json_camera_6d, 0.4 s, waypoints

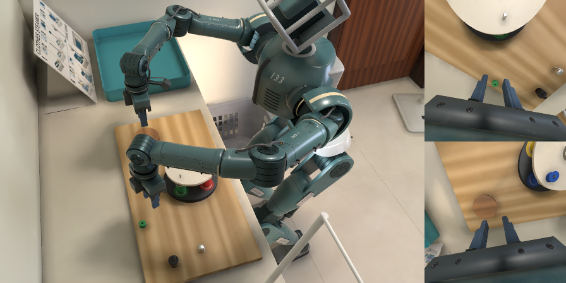R -219 -72 1277, -1 68 73, 32 70 -64, 31. L -171 160 1136, 0 67 74, 62 58 -53, 33. Base. Camera 1045, 0 -68 -74
{"right": {"position": [-0.219, -0.072, 1.277], "rotation": [0.947, -0.231, 0.225, 0.322, 0.696, -0.642], "gripper": 0.031}, "left": {"position": [-0.171, 0.160, 1.136], "rotation": [0.787, -0.454, 0.418, 0.617, 0.582, -0.529], "gripper": 0.033}, "base": [0.000, 0.000, 0.000]}

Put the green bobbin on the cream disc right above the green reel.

{"right": {"position": [-0.219, -0.072, 1.277], "rotation": [0.947, -0.232, 0.224, 0.322, 0.696, -0.642], "gripper": 0.031}, "left": {"position": [-0.200, 0.217, 1.143], "rotation": [0.787, -0.448, 0.424, 0.616, 0.583, -0.529], "gripper": 0.033}, "base": [0.000, 0.000, 0.000]}
